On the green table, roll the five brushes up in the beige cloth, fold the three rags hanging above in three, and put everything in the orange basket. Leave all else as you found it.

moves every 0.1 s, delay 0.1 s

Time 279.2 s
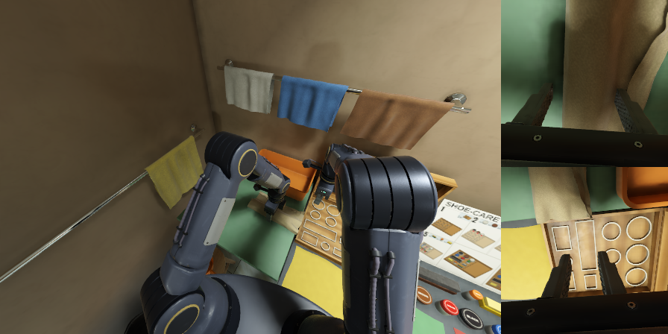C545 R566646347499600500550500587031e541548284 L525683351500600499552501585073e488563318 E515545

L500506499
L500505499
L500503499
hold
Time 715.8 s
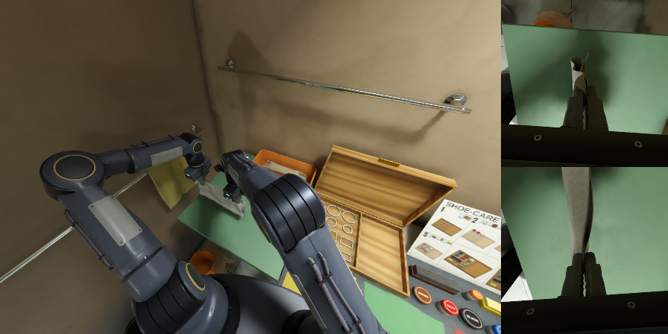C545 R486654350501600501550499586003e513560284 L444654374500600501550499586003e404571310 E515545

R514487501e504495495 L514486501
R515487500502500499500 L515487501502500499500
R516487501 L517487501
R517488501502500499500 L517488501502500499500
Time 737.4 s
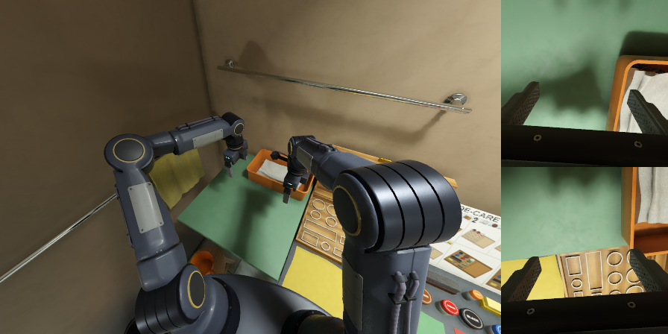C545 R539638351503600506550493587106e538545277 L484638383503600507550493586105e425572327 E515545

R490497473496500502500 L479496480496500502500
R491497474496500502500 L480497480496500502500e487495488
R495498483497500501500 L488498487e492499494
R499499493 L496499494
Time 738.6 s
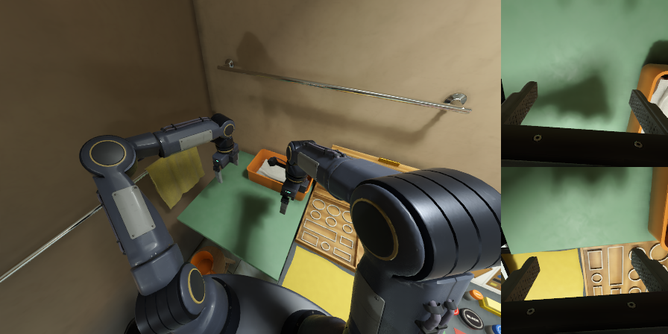C545 R535637340501600500550500587110e540542270 L475637375500600500550500587110e419568321 E515545

hold
hold
hold
hold
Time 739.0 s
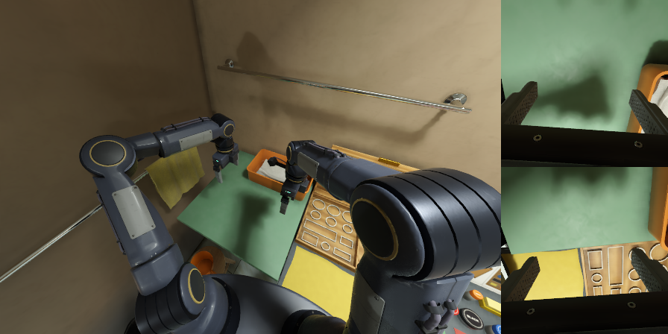C545 R535637340501600500550500587110e540542270 L475637375500600500550500587110e419568321 E515545

done
